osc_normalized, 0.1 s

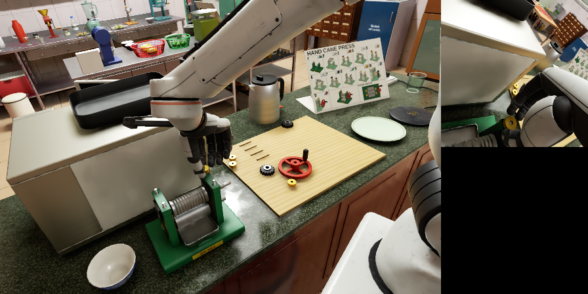R 559 47 187, -2 -2 -100, 53 -85 0, 28, tips 20 41 177, 30 90 178, 6 91 178, -18 91 173, -39 94 155. Base. Camera 124 412 626, 58 -59 -56, -75 -66 -9

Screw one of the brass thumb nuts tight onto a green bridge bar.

[0.000, 0.000, 0.000, -0.001, 0.001, 0.009, 0.62, 0.000, 0.000, 0.000, 0.000, 0.000, 0.000, 0.000, 0.000, 0.000, 0.000, 0.000, 0.000, 0.000, 0.000, 0.000, 0.000, 0.000, 0.000]
